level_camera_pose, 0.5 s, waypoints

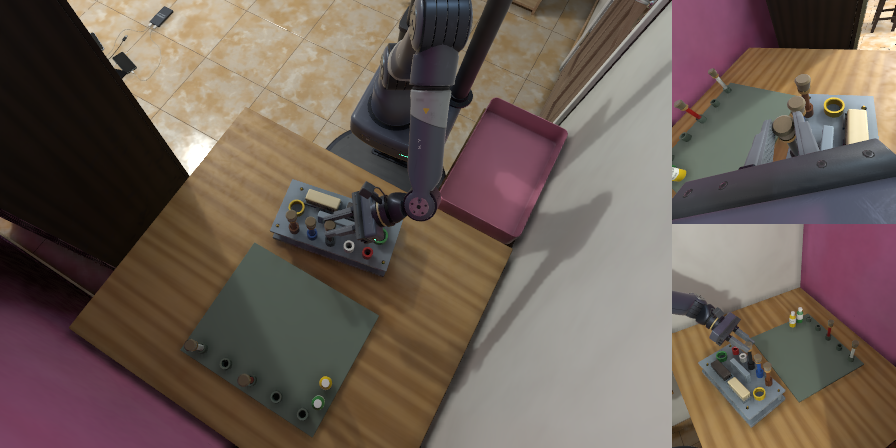R -4 927 334, -86 50 -7, -8 -1 100, 26. Base. Camera 1116, 1 94 34, 100 -1 0
R499732334414550493492499600026 B500500500

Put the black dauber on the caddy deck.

R499735334414551493492499600020
